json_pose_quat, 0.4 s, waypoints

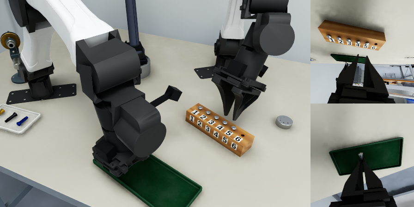R 415 -56 52, -7 12 -99, 80 60 2, 7. L 373 157 86, 24 -44 -86, 88 47 1, 20. Camera 787 -128 477, -77 19 -61, 24 97 1
{"right": {"position": [0.415, -0.056, 0.052], "rotation": [0.056, -0.447, -0.892, -0.037], "gripper": 0.007}, "left": {"position": [0.373, 0.157, 0.086], "rotation": [0.226, 0.497, 0.827, -0.130], "gripper": 0.020}}

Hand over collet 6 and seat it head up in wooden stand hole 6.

{"right": {"position": [0.404, -0.007, 0.081], "rotation": [0.203, -0.464, -0.853, -0.128], "gripper": 0.000}, "left": {"position": [0.369, 0.108, 0.129], "rotation": [0.383, 0.461, 0.771, -0.215], "gripper": 0.024}}
